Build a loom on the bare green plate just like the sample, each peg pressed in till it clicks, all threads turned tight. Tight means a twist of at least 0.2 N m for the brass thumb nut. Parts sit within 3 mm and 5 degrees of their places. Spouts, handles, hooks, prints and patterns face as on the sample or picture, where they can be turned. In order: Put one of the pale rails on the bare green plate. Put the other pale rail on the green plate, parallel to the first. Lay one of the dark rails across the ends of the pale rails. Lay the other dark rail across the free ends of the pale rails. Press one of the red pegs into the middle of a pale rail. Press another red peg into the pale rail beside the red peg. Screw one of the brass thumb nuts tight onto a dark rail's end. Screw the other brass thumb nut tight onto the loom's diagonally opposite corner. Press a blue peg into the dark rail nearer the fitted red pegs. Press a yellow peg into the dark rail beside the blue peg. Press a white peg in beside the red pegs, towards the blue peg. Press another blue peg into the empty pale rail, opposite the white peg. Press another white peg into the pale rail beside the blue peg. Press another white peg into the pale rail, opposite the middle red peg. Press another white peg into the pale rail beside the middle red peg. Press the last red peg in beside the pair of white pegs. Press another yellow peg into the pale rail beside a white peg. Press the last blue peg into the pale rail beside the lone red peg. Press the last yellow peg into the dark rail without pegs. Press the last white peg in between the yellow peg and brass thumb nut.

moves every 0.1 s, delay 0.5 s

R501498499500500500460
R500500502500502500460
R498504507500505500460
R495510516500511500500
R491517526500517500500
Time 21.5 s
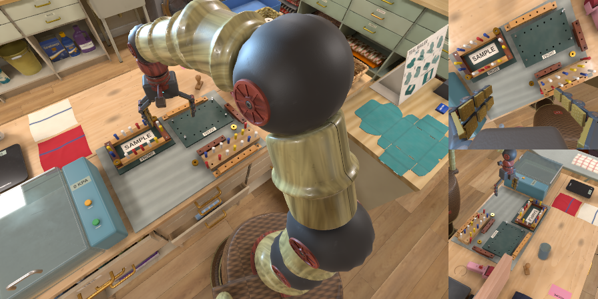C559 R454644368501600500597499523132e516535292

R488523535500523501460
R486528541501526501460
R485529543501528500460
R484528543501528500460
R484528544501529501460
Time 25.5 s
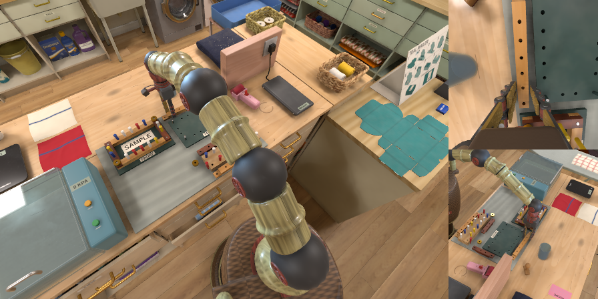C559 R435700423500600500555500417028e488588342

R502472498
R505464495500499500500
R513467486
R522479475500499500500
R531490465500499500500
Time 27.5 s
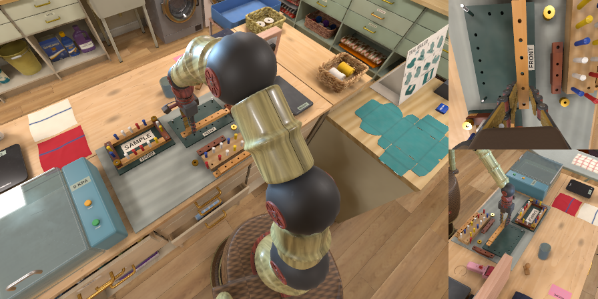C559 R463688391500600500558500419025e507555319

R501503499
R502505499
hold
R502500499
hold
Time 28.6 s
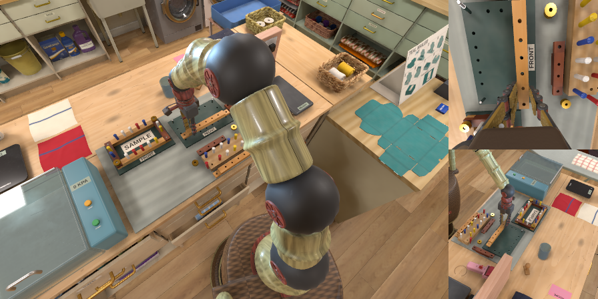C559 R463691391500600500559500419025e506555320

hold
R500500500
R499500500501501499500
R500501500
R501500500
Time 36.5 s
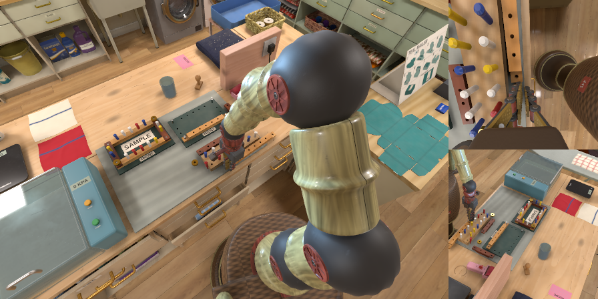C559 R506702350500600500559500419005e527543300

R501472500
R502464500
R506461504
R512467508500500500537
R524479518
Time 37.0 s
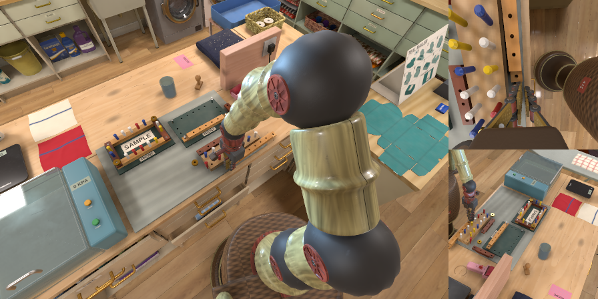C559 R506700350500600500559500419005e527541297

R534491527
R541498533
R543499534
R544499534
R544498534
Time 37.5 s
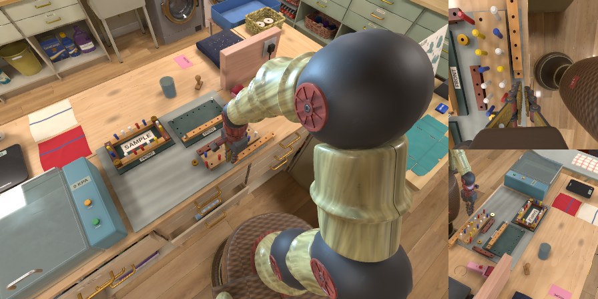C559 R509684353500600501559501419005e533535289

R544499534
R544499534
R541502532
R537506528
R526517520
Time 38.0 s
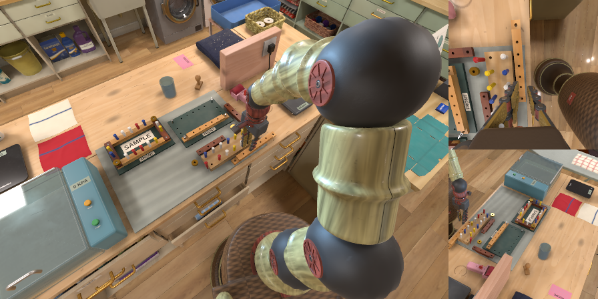C559 R529683369499600500559500419028e539538299

R515526511
R506525503
R502517500
R500507499
R499502498
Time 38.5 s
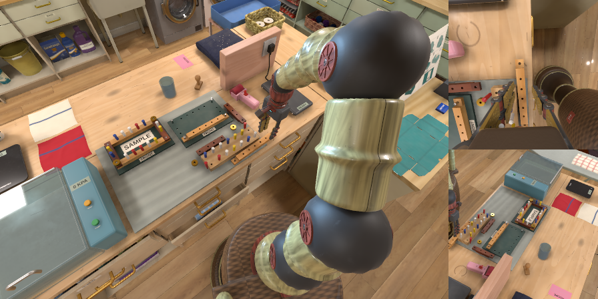C559 R549685385499600500559500419042e545544311

hold
hold
hold
hold
hold
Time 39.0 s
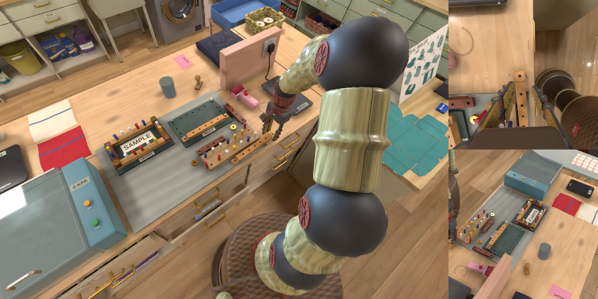C559 R551695387499600500559500419042e546547316

R499499499
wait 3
R498500501500499500500
R496502503500498499500
R497507503500498499500
R498512501500499500474
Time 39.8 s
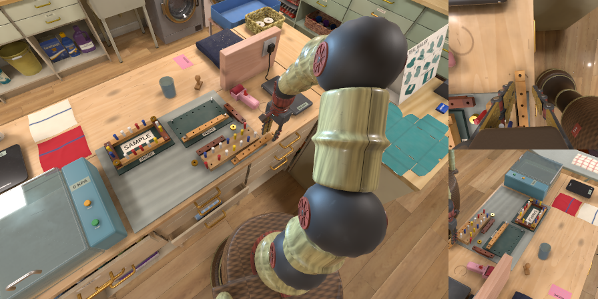C559 R551695387500600500559500419042e546548316

R499512499
R500508499
R500503499
hold
R500499499
hold
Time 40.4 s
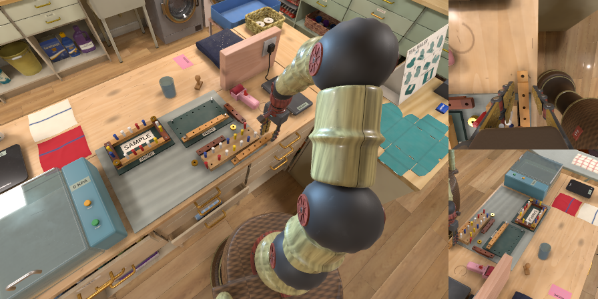C559 R550699388500600500561500421042e546550320

hold
hold
hold
R500492499
R500483499
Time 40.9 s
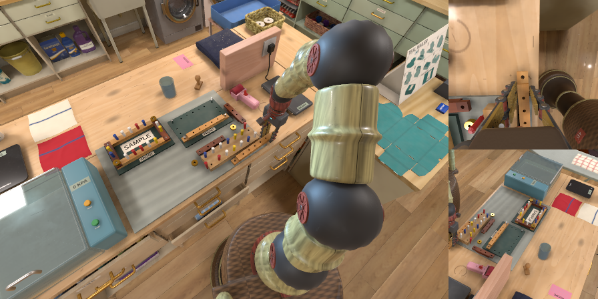C559 R550701388500600500561500421026e546551320

R500468499
R499457499
R496453502
R490458506
R477473515
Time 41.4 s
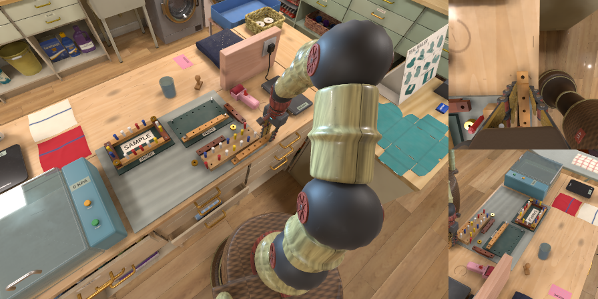C559 R550699388500600500561500421025e545550318

R464486525
R455497530499501500500
R452498533
R451498532
R451497531
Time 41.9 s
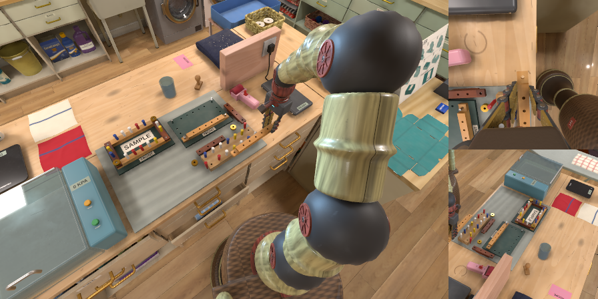C559 R547680390500600500561500421025e543542311

R452498531
R452498532501501501500
R452498533
R452498533
R452499533
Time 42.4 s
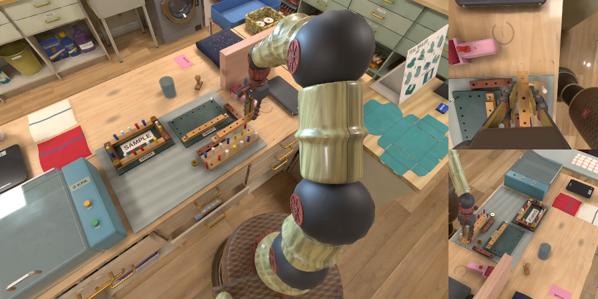C559 R524679406501600499560498420025e533549321

R453498532
R454499532
R457501530501501501500
R467512522
R479522514
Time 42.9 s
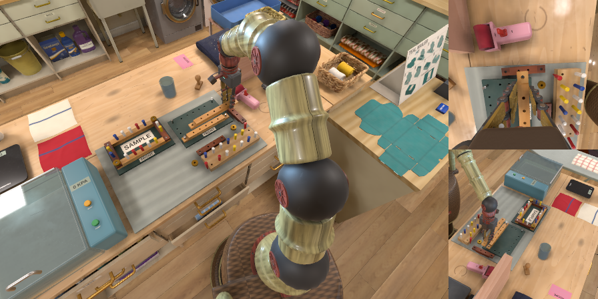C559 R500678422501600499559499419025e521560334

R492524506
R499517502
R502508499
R502501498500500501500
hold
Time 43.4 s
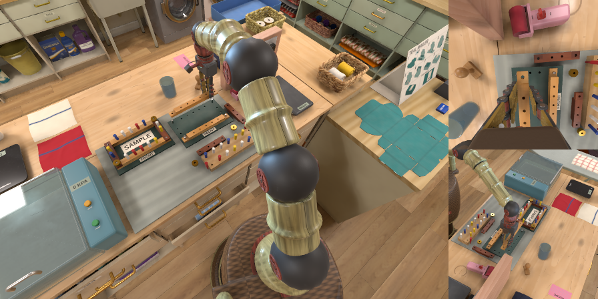C559 R479682437502600499558498419025e511575344

hold
hold
hold
hold
R502497499
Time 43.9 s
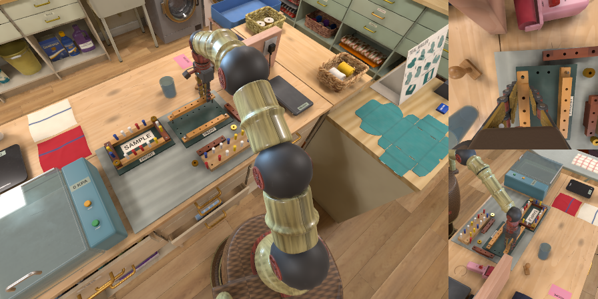C559 R477689438501600500559500419025e511578346

R503497499
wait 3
R501500499
R501502499
R501504499
R501504499
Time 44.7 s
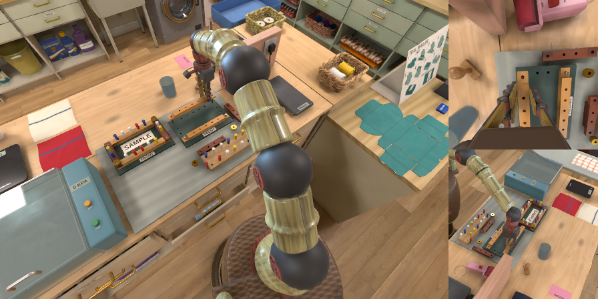C559 R478689438500600500559500419025e511578346

hold
R502501498
hold
hold
hold
R501501499
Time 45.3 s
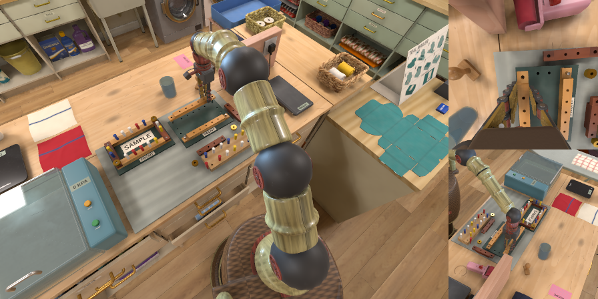C559 R477691438500600500559500419025e511579346

R501504498
R502506498
R502506499
R502503499500501500500
hold
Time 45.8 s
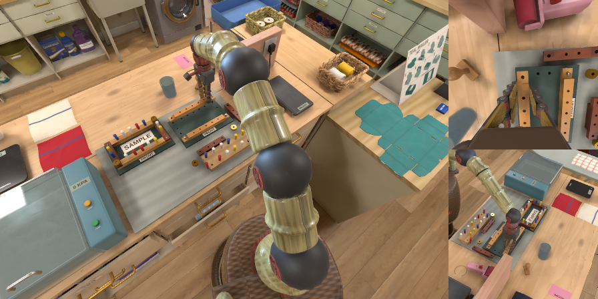C559 R478692438500600500559500419025e511579346

hold
R501501499
R500500500
R500501500
R501502499
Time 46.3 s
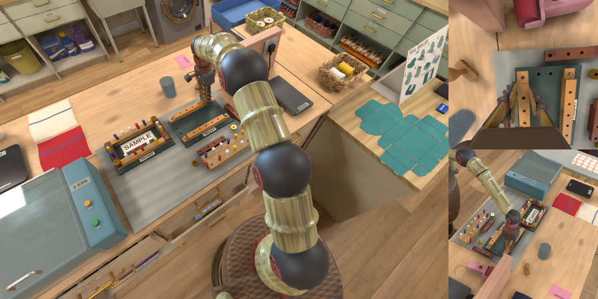C559 R477693438500600500558500419025e510580347

R502500498501500500500
hold
hold
hold
hold
R501501499500500499500
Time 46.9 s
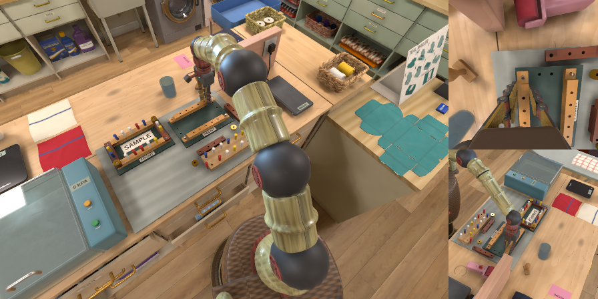C559 R477695438501600500558499419025e510580347

R501503499501500499500
R501506500501500499500
R501505500
R501504500
R501502500501500500500
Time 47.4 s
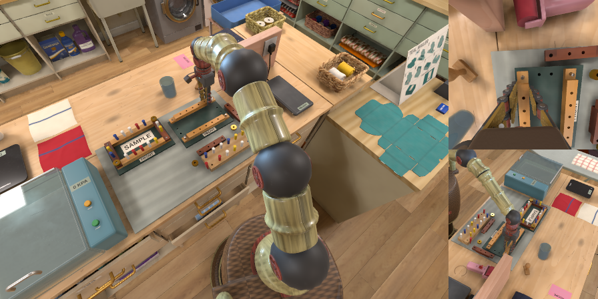C559 R477695438501600500558500419025e510580347

R502501499
hold
hold
hold
hold
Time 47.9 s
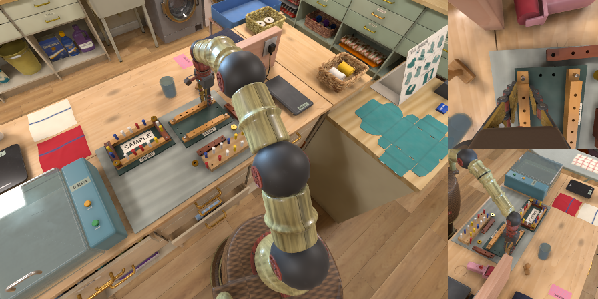C559 R477698438501600501558500419025e510582348

R501499499501500498513
hold
hold
hold
hold
R501497499501500500500
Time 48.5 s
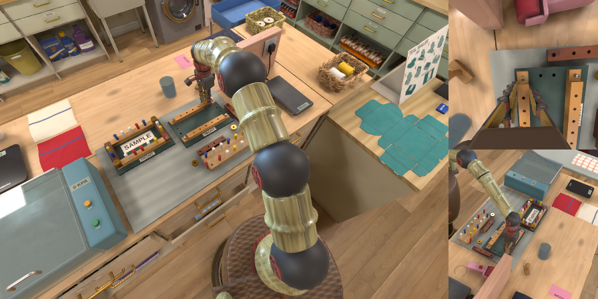C559 R477698438501600500558500419025e510582348

hold
hold
hold
R502494499500496500500
R502489499500491500500
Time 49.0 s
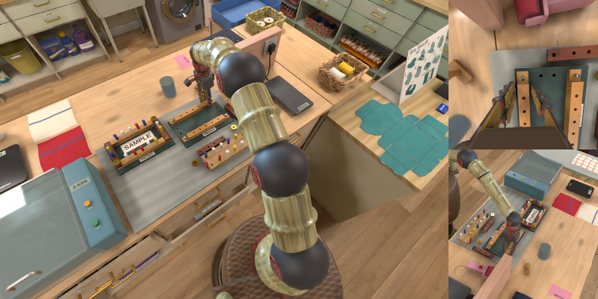C559 R477699438502600501558500419038e509582348

R501480499500484500500
R502473498500477500500
R508470496500471500500
R517472493500467500497
R527482490499466500500
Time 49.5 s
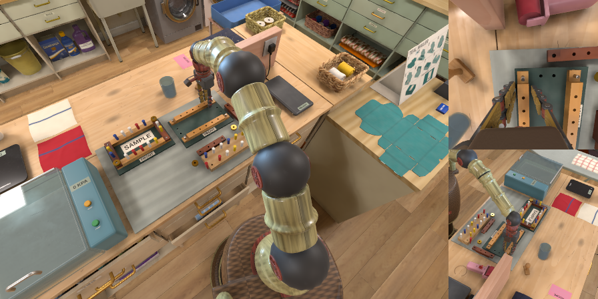C559 R477697438502600501563500422038e510581347

R533491488499465499500
R536498486499465499500
R535498486499465500500
R535498485499466500500
R535498486499465500500
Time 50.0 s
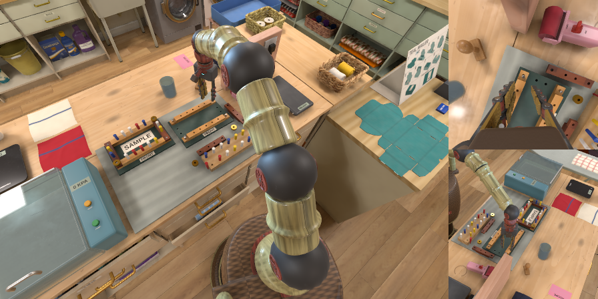C559 R483685436501600502593500462037e514572343

R536501486499465500500
R534504487499466500500
R527513489500472500500
R519522492500479499500
R509523496500488499500
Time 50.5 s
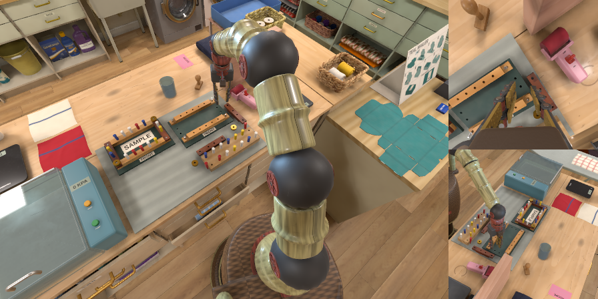C559 R500685429500600501598500522035e523564338

R503516499
R501508499
hold
hold
hold
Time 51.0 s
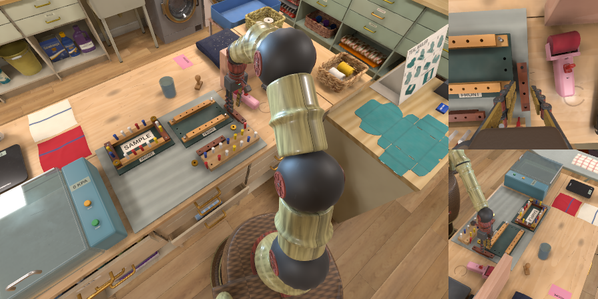C559 R511693425500600500579500561035e527564338

hold
hold
hold
R500498499
hold
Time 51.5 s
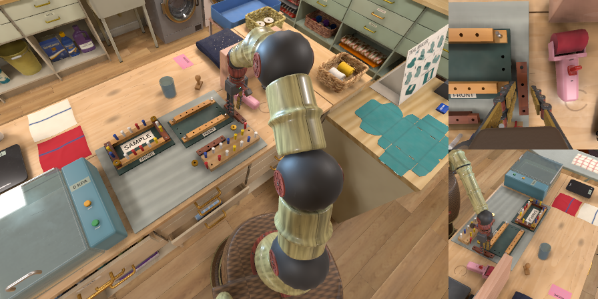C559 R512695425500600500579500562035e527565339

R500499499
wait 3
R500501499
R500505499499500500481
R500509499
R501508499
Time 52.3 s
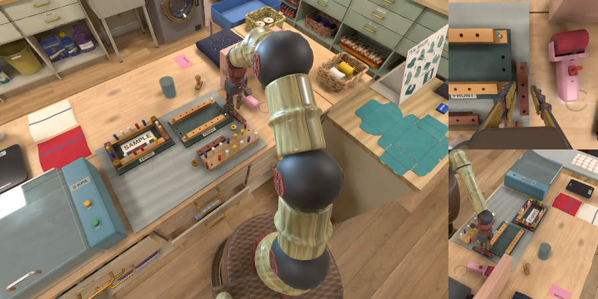C559 R511695425500600500579500562035e527566339

R501504499
hold
hold
hold
R501493499
R501485499
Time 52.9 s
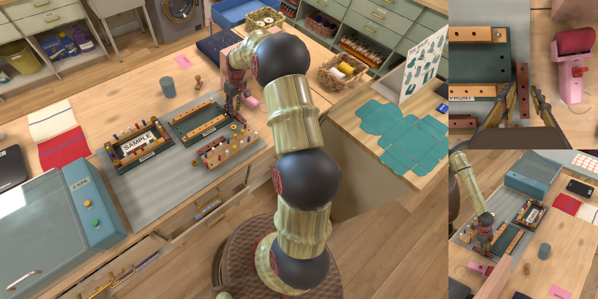C559 R511699425500600499579500562029e527568340

R501471499501501500500
R501459499
R500450499500501500500
R499449499499501500500
R491458503
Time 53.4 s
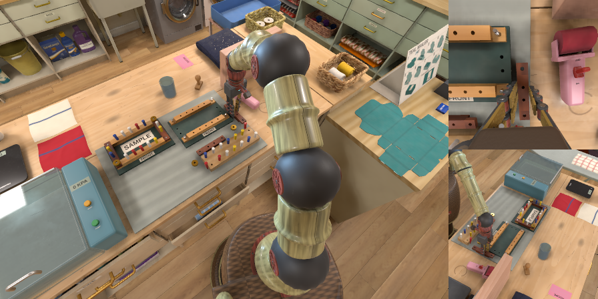C559 R511698425500600499579500562025e527567339

R480470507499501500500
R466486511499502500500
R458497515
R462510513
R472521509501501501500
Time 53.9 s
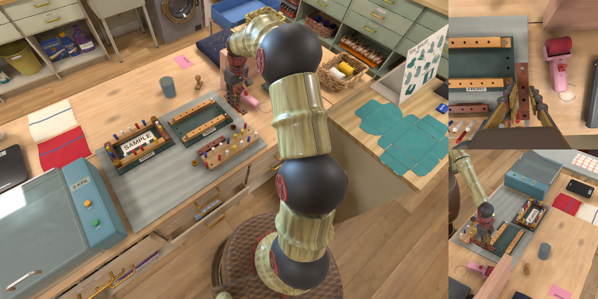C559 R510677425500600500580500560025e528558333

R487532503
R497536500
R502530499
R502519499
R501507499
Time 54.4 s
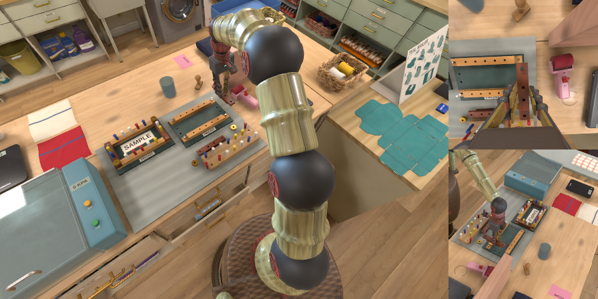C559 R494675431501600499581500559025e520565338

hold
hold
hold
hold
hold
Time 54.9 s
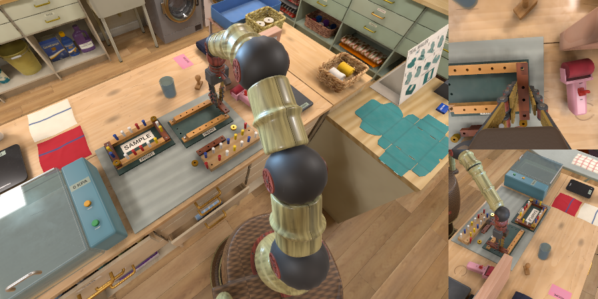C559 R491689432500600500581500558025e518570342

hold
R502498499
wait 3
R501500499
R501502499500499499500
R501504499
R501504499
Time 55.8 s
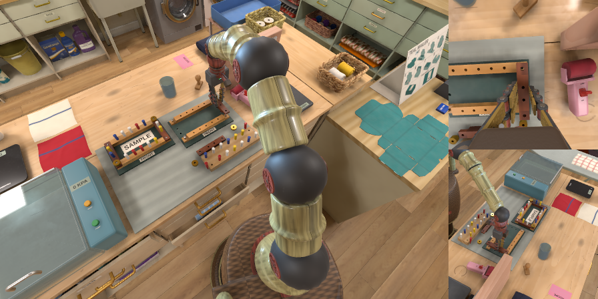C559 R491689432500600500581500558025e518570342

R501503499
hold
hold
hold
R502501498
R501505498
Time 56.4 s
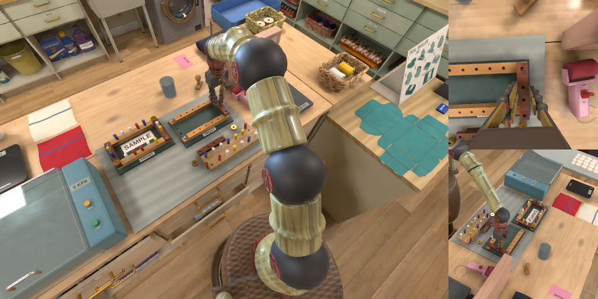C559 R491692432501600500581500559025e518572343

R501507499
R501506499
R502503499
hold
hold
R502501499
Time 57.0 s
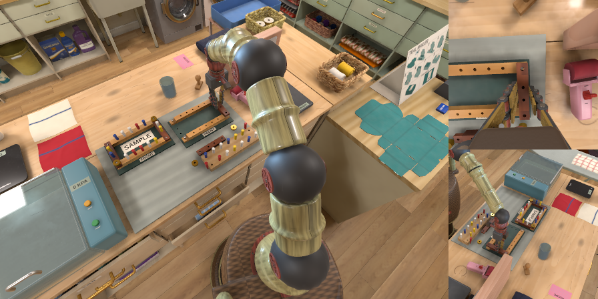C559 R491694432501600500581500559025e517572343

R501504499
R501504499500500500500
R501501499
hold
hold
R501498499
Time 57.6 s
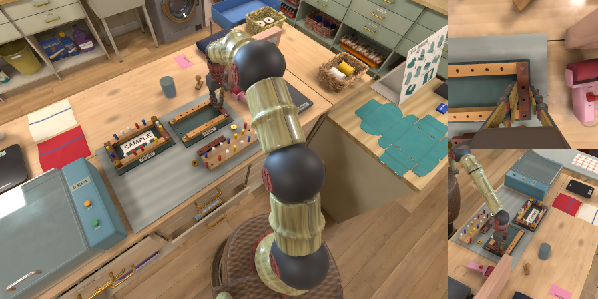C559 R491696432501600500581500559025e517574344

hold
hold
hold
R501498499500500500513
hold
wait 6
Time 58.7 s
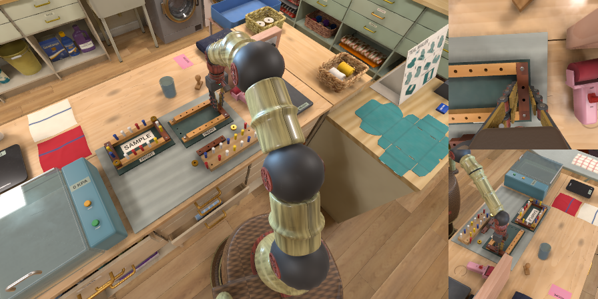C559 R491697432501600500581500559025e517574344

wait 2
R501495499500503500500
R502490499500508500500
R502480499500516500500
R502472497500522500500
R504470489500526500500
R508475480500528500469
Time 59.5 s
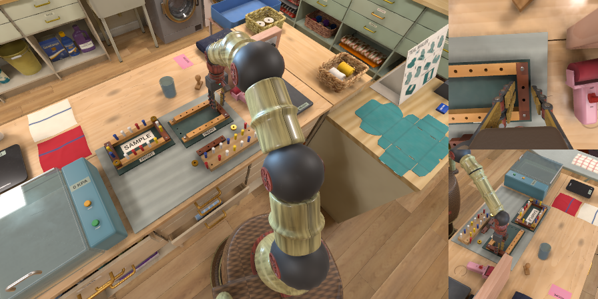C559 R491697432501600500581500558038e517574344

R512485470500531501500
R514493464500533501500
R514498460500533500500
R514498460499533500500
R514499460499533500500
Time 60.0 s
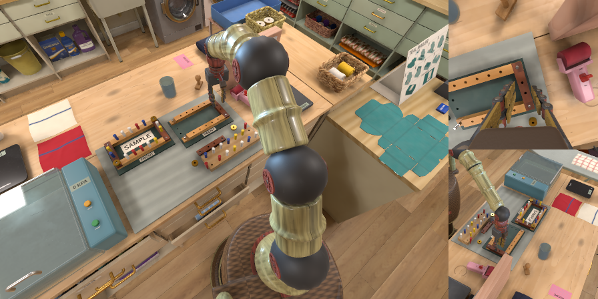C559 R492686429501600500596499528038e519566338

R515499461499534500500
R515499460499534500500
R514500461499533500500
R512508467499529500500
R510515475500524500500
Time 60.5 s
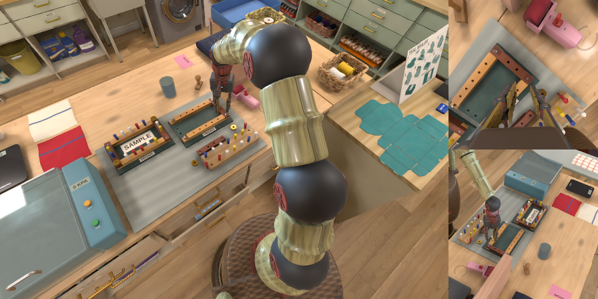C559 R498684412500600501596500471026e523554326

R506518486500515500500
R503514494
R502507498
hold
hold
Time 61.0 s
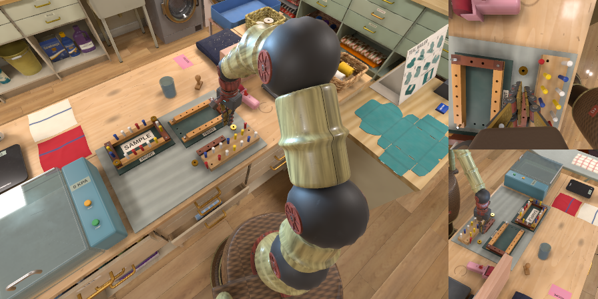C559 R504686394500600500566500425005e526548317

R501498499
hold
hold
R501505499
R501512499
